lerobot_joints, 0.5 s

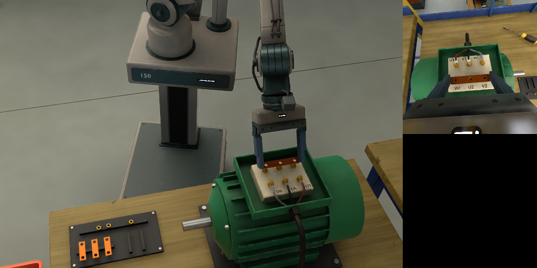R joints -69 40 -53 93 46 31 161, 627 334 300, 54 17 -82, 31 -95 1, 87. Torso joints 552. Camera 1323 197 1128, -67 -4 -74, -9 100 3
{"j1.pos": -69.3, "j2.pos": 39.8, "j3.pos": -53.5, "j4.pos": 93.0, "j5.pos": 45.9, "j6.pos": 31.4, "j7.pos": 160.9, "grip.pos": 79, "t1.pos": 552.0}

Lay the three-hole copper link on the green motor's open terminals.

{"j1.pos": -68.5, "j2.pos": 40.4, "j3.pos": -52.0, "j4.pos": 93.7, "j5.pos": 47.0, "j6.pos": 29.7, "j7.pos": 159.7, "grip.pos": 70, "t1.pos": 552.0}
